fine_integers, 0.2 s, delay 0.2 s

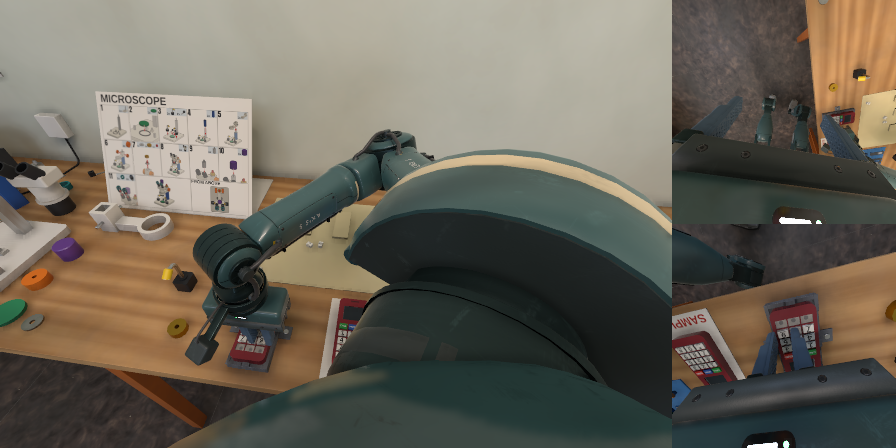R 299 -181 824, 0 0 -100, 90 44 0, 19. L 471 96 1120, 0 0 -100, 0 -100 0, 110. Base. Head -57 43. Camera 74 -69 1285, 40 -61 -68, -84 -55 0
29904,-18058,82426,-16682,-26612,13,1947,47098,9630,111982,-31413,-8,-5,11000,0,0,0,-9935,7512

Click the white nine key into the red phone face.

29754,-17841,82952,-16796,-26534,17,747,47101,9632,111979,-31411,-11,-5,11000,-6,21,-1,-9920,7500
